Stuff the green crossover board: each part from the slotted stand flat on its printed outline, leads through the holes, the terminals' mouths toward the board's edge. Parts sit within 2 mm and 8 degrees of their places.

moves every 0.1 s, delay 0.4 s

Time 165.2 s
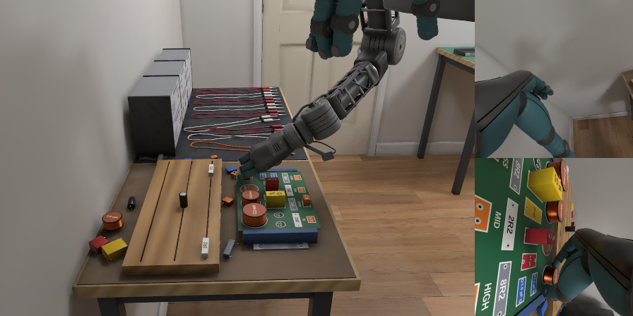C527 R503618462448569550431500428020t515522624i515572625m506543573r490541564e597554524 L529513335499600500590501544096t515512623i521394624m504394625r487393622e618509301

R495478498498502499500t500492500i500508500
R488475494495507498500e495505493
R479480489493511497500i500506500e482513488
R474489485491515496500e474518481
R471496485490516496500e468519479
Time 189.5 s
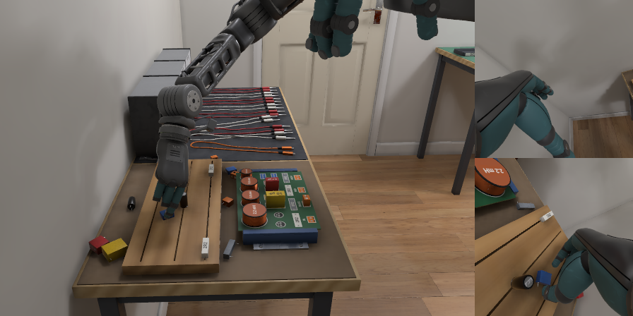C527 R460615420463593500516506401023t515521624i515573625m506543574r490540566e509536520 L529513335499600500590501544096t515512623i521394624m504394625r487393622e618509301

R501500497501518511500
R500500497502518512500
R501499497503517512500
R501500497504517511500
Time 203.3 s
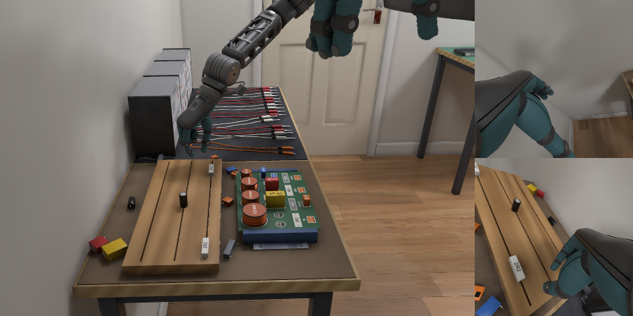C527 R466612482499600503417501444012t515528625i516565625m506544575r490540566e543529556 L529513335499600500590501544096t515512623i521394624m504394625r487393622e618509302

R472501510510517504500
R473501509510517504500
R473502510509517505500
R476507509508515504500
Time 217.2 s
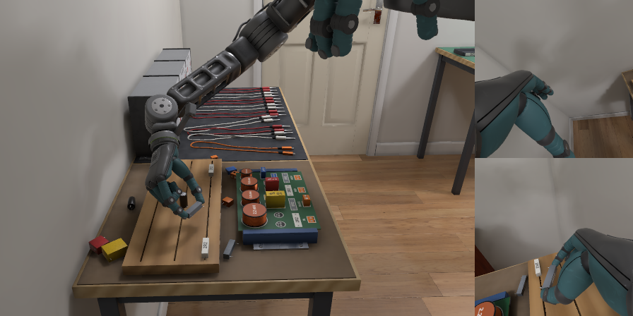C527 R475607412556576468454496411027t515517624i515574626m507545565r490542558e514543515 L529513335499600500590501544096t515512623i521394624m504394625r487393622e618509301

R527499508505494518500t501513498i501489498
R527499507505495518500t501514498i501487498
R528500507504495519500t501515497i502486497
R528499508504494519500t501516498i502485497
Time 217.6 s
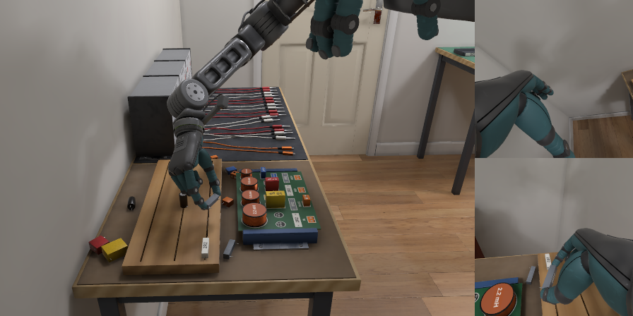C527 R485606415536590476462491408027t515517624i515573625m507545564r490543557e516538527 L529513335499600500590501544096t515512623i521394624m504394625r487393622e618509301

R528500508505494519500t501513498i502487497
R527500508505495519500t501511499i501488498
R528500507505495519500t501507499i501493499
R528500507505494519500t500507499m500500501
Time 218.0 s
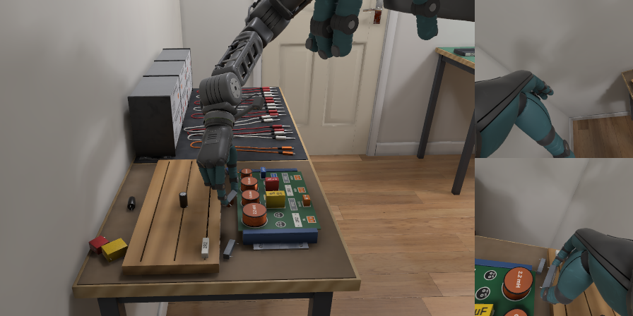C527 R495606419513598483471487405026t515518624i515573625m507545563r490543556e520537534 L529513335499600500590501544096t515512623i521394624m504394625r487393622e618509301

R527500507505494520500r500500501
R527501508505495520500t500509499i500491499
R528501508505495519500t501511498i501490498
R528501508505495519500t501513498i501488498m500500499r500500499
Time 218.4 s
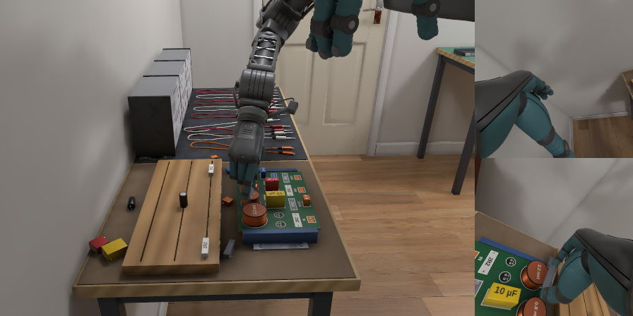C527 R506606422488599490481488403027t516517625i515574625m507545563r490543556e529540538 L529513335499600500590501544096t515512623i521394624m504394625r487393622e618509301

R527501508505494520500t500508499i501493499
R527502508505494520500t500508499i501492499r499500500
R527502508505495519500t500507499m500500501r500500501
R524506507504495517500i501492499
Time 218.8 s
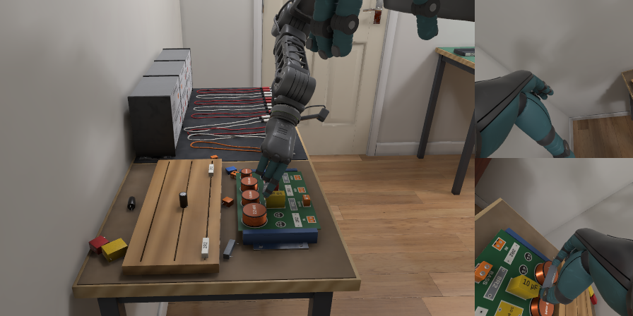C527 R516606426463593494491490401027t516517624i515573625m507545564r490543557e540544541 L529513335499600500590501544096t515512623i521394624m504394625r487393622e618509302

R520515506503496515500
R513521505502497511500t501509499i501491498
R507521502t501511499i501489498e509505495
R501515500t500512499i501488498m500500499r500500499
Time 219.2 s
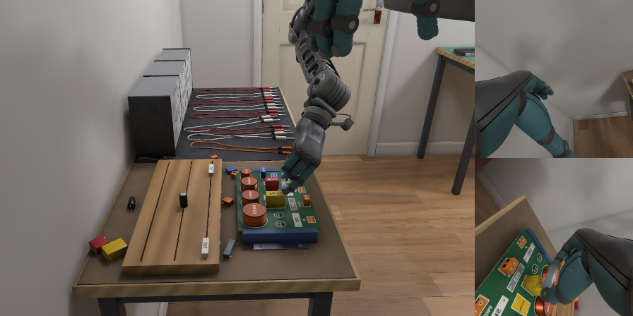C527 R525606429440580497500496400027t516517624i515574626m507545564r490543557e552546543 L529513335499600500590501544096t515512623i521394624m504394625r487393622e618509301

R498509500t500514498i501487498
Rt500512498i501489498
R500501500501500500500t500508499i501493499
R500500500r500500501
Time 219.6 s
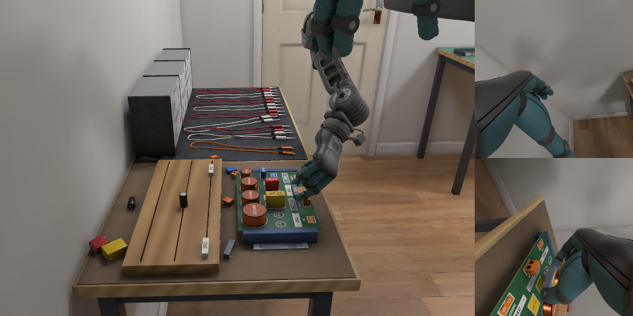C527 R530613431430572496503498400027t516517624i515573625m507545564r490543557e557548542 L529513335499600500590501544096t515512623i521394624m504394625r487393622e618509302

Rm500500501
hold
hold
R499502500500500501500
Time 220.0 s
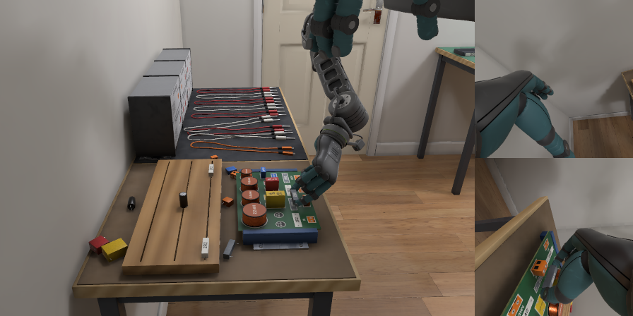C527 R529615431430572497503499400027t515517625i515574626m507545563r490543556e557548542 L529513335499600500590501544096t515512623i521394624m504394625r487393622e618509302

R498503501501500502500
R498503501
R499502500
R500502500
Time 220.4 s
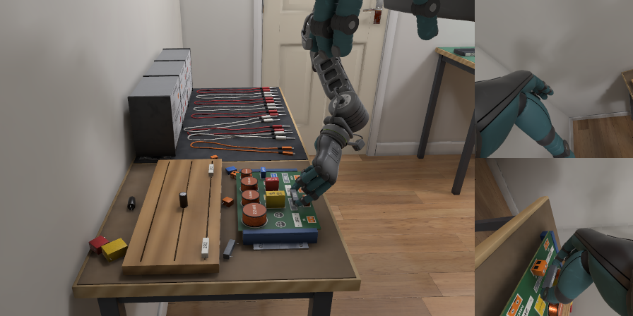C527 R529615431430572497503499400027t515517625i515574626m507545564r490543557e557548542 L529513335499600500590501544096t515512623i521394624m504394625r487393622e618509302

hold
R500502500
R500502500
R500502500
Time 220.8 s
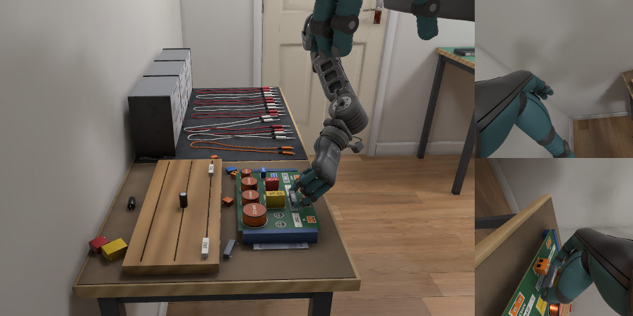C527 R529616431429571497503500400027t515517625i515574626m507545564r490543557e557549541 L529513335499600500590501544096t515512623i521394624m504394625r487393622e618509302

R500502500
hold
hold
hold
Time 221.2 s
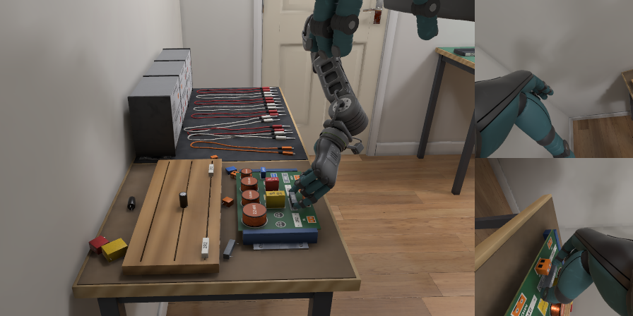C527 R529617431429571497503500400027t515517625i515574626m507545564r490543557e558549541 L529513335499600500590501544096t515512623i521394624m504394625r487393622e618509302

R500501500
R500503500
R500503500
R500503500t501506499i501494499m500500501
Rt500502500i500498500m500500501
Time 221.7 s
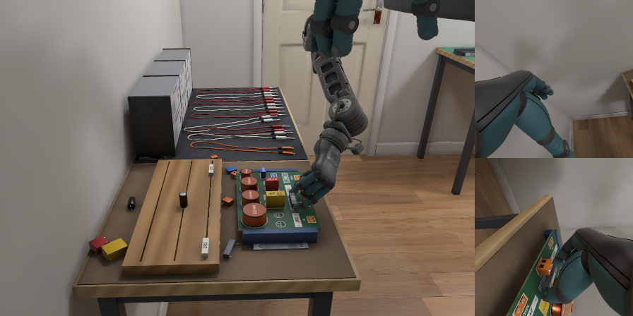C527 R529617431429571497503500400027t515517625i515574626m507545564r490543557e558549541 L529513335499600500590501544096t515512623i521394624m504394625r487393622e618509302

Rt500499500i500501500m500500499
Rt500497500i500503500m500500499
Rt500495500i500505500
Rt500494500i500508500m500499505r500498504
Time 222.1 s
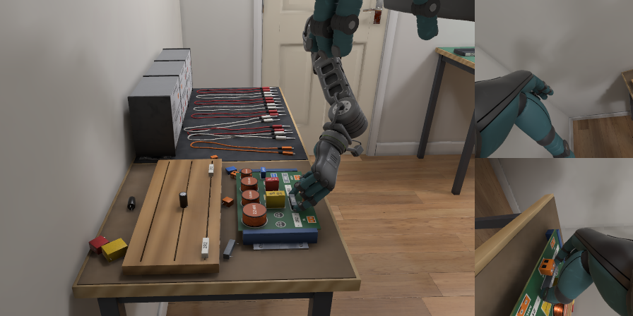C527 R529618431429570497503500400028t515517624i515574626m507545565r490543557e558549541 L529513335499600500590501544096t515512623i521394624m504394625r487393622e618509302

Rt501494500m500500506r500498506
Rt501498500i501506500m500500506r500498506
R500500500t501501500i501502500m500500505r500499505
R500500501t500503500i501500500m499499505
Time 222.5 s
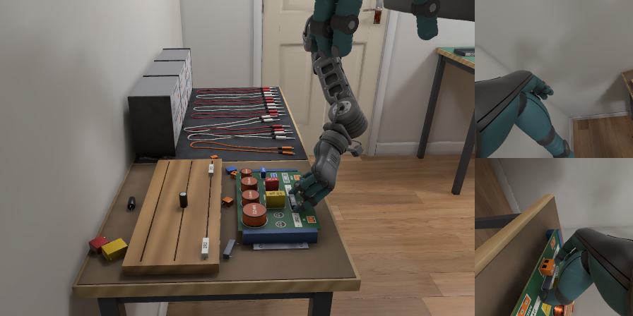C527 R529618431429571497503500400034t514512625i515579626m507544565r490542558e558549541 L529513335499600500590501544096t515512623i521394624m504394625r487393622e618509302

R500500502t500507500i500495500m500500502r500500501
Rt501512499i501489499m500500498r500501498
Rt501514498i501486498r500500497
Rt501512498m500500497r500500497
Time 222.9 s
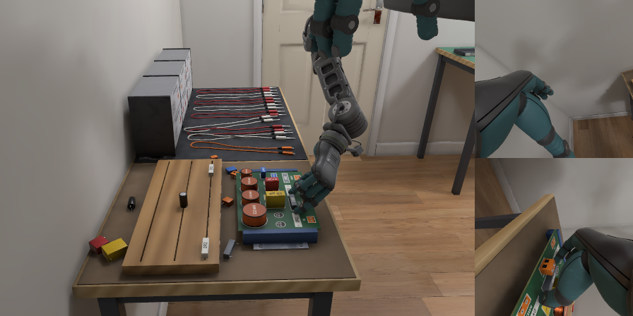C527 R529618431429571497503500400037t515512625i515583626m506544573r490540565e558549541 L529513335499600500590501544096t515512623i521394624m504394625r488393622e618509302

Rt501511499i501487499m500500497r500500497
Rt501509499i501489499m500500497r500500497
R500495500t500506500i500493500m500500497
R500485500t500504500i500494500m500500497r500501498
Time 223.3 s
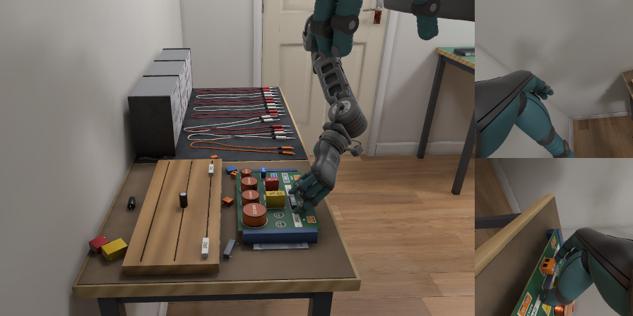C527 R529618432429571498503500400035t515514624i515583625m506544570r490540562e558549541 L529513335499600499590501544096t515512623i521394624m504394625r487393622e618509302

R498476498499503499500
R493472495499507497500t500494500i500505500m500500506r500499506
R487477489498511494500t500503500i500495500m500500508r500499507
R482486485497515492500t501510499i501489499m500500504r500500503
R480495483496517491500t501517498i501483498m500500497r500500497
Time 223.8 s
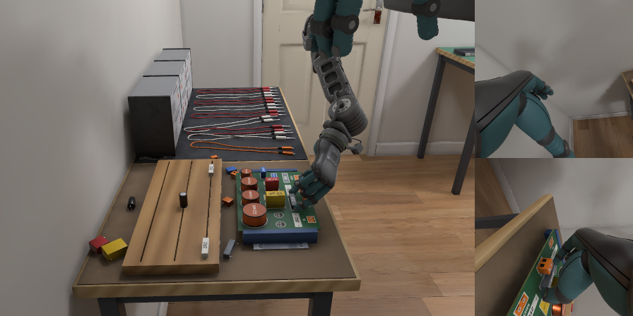C527 R529615432429571498503500400028t515518624i515577625m506544566r490541559e557548542 L529513335499600500590501544096t515512623i521394624m504394625r487393622e618509301

R480498483495518490500t500504500i500496500m500500501r500500501e503517475
R479499484495518490500t499501501i499498501
R478499484496518490500t499499501
R479499483496518490500i500499500
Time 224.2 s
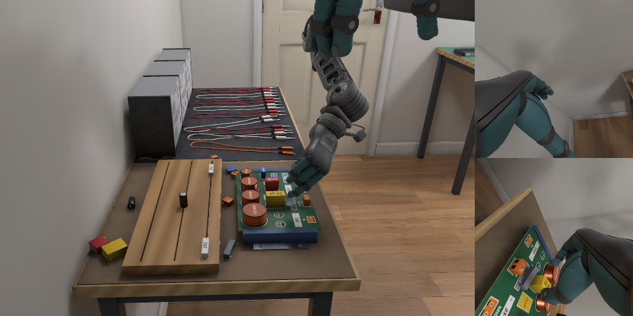C527 R524607428436577506486497401020t516522624i516571625m507544572r490541564e559552536 L529513335499600500590501544096t515512623i521394624m504394625r487393622e618509302

R480498483495517490500t501508498i501492498m500500499r500500499
R479498484494517491500t500501500i500499500m500500501r500500501
R478498485494518492500
R478499485494518492500r500500501
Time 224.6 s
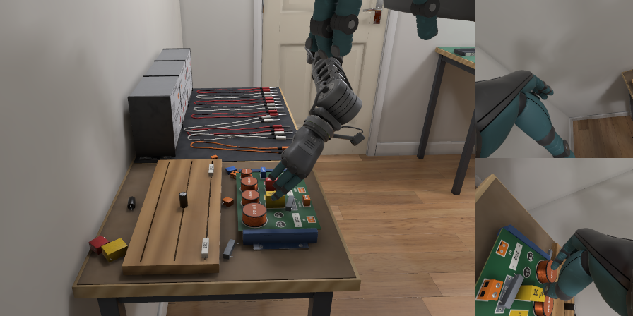C527 R516607421451586516461495408014t515526624i515567626m507543574r490540566e560559525 L529513335499600499590501544096t515512623i521394624m504394625r488393622e618509302

R479499485493518492500
R479499485492518493500
R479499485492518494500e497505473
R479499486492517494500e485503479
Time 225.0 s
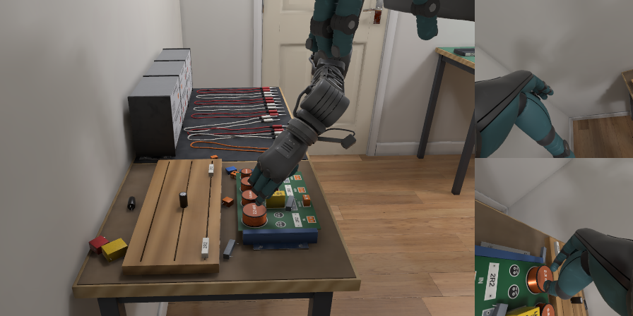C527 R508607415467592519439494421011t515528624i515565625m507543574r490540566e562564512 L529513335499600499590501544096t515512623i521394624m504394625r487393622e618509302

R478499487491517494500e476500484
R479499487490518495500e473499487
R480499486490518495500e472497488
R480499486490518496500e473496488
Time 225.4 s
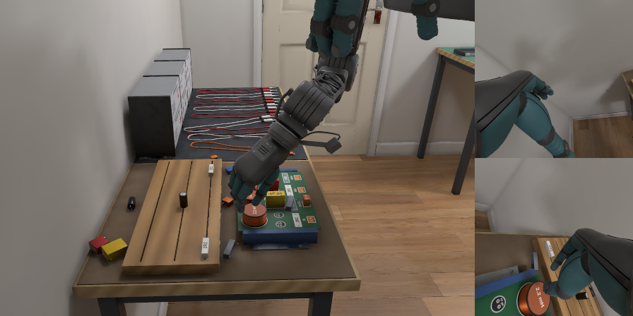C527 R500607409481597515421494439012t515527624i515565626m507543574r490540566e560566502 L529513335499600499590501544096t515512623i521394624m504394625r487393622e618509302

R480499487490518496500e474495488
R480500487490518496500e479496487
R480500487490517495500e482495486
R482504488491516496500e483495487
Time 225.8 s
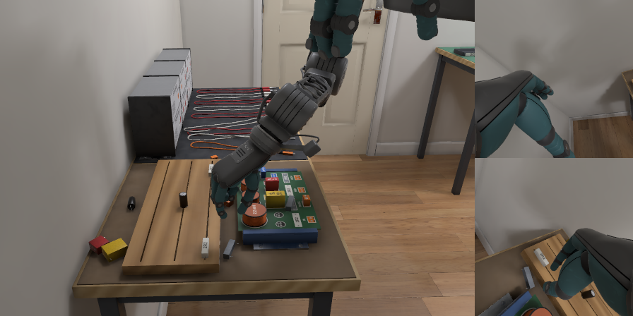C527 R493607403491600505408494461012t515527624i515565626m507543574r490540566e549565496 L529513335499600499590501544096t515512623i521394624m504394625r487393622e618509301

R485513490492514497500e484494491
R490520494495509498500e489497494
R495521497497504499500e496498496
R499516500e500500498
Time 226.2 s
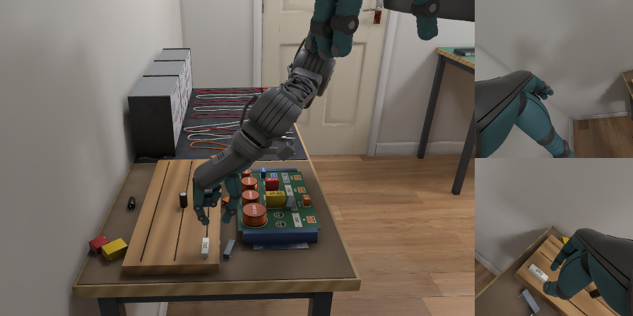C527 R485606397497600492401496485012t515527624i515565626m507543574r490540566e541563490 L529513335499600499590501544096t515512623i521394624m504394625r487393622e618509302

hold
hold
hold
hold
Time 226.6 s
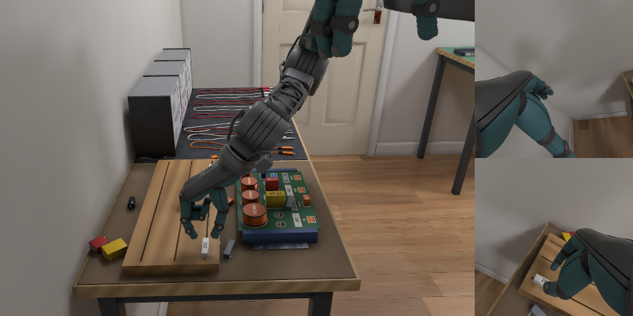C527 R481614394499599486400498497012t515527624i515565626m507543574r490540566e539562488 L529513335499600499590501544096t515512623i521394624m504394625r487393622e618509302

R501504500
R501508499501500499500
R501510499
R501508499
hold
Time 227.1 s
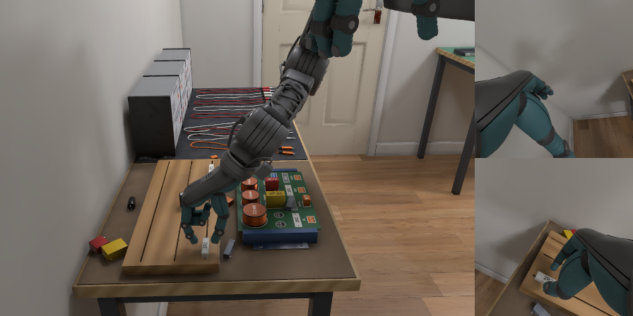C527 R481615394498599486400498497012t515527624i515565626m507543574r490540566e539562489 L529513335499600500590501544096t515512623i521394624m504394625r487393622e618509302

hold
hold
Rt500506500i500495500
hold
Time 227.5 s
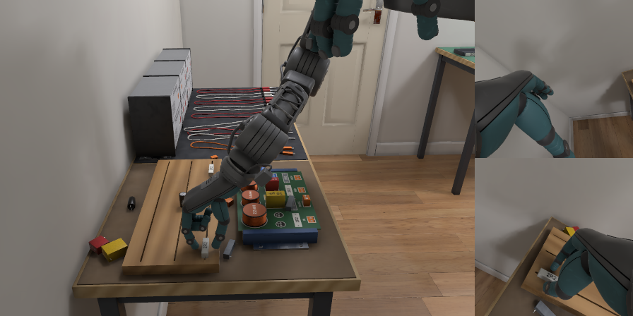C527 R482618394499599487400499497012t515527624i515565626m507543574r490540566e539562488 L529513335499600499590501544096t515512623i521394624m504394625r487393622e618509302

Ri500494500
Rt500505500i501495500
Rt500502499i500497499
Rt500507498i501493498m500500498r500500498
Rt501511496i502488496m500500497r500500497
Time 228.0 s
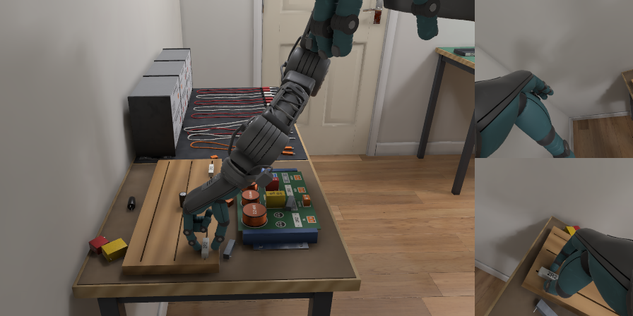C527 R482618394499599487400499497005t515532624i515561626m507543574r490540566e539562488 L529513335499600500590501544096t515512623i521394624m504394625r487393622e618509302

Rt501514496i502487495m500500497r500500497
R500498500t501513496i502487495m500500497r500500497
R500493500m500500497r500500497
R500489500m500500497r500500497
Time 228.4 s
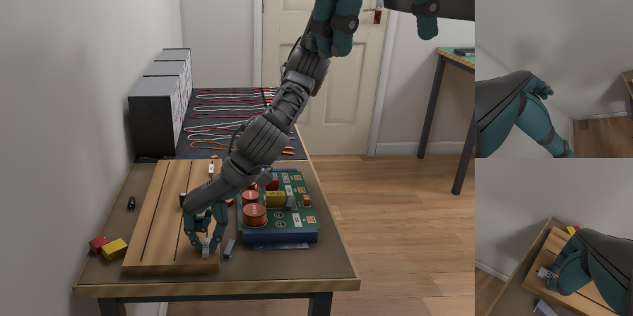C527 R482618394499599487400499497001t515535624i516558625m507544574r490540565e539562488 L529513335499600500590501544096t515512623i521394624m504394625r487393622e618509302

R500489500m500500497r500500497
R500492500
Rm500500497r500501497
hold
